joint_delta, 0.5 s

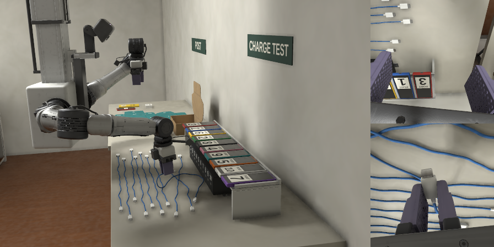R joints 106 62 -114 105 -86 73 14, 516 -355 79, 9 5 -99, 46 -89 0, 16. L joints 122 51 -79 124 128 -107 81, 330 207 347, 0 0 -100, 0 100 0, 94. Torso joints 257. Base. Camera 685 -1866 613, -6 97 -23, 100 5 -3

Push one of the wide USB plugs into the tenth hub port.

R437442506315513468519484 B500500500
